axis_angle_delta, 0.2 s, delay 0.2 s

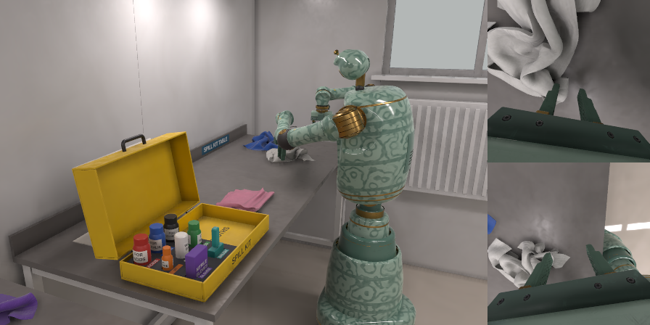R 342 -352 135, 1 0 -100, -99 -16 -1, 65. L 491 -140 41, 11 -12 -99, -67 73 -16, 36. Base. Camera -252 1864 667, 41 -86 -30, -90 -43 -1

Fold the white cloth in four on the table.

right position: 0.0 0.0 0.0
left position: 0.4 -0.5 -1.6; rotation: -0.58 -0.80 0.13 0.1
base: 0.0 0.0 0.0
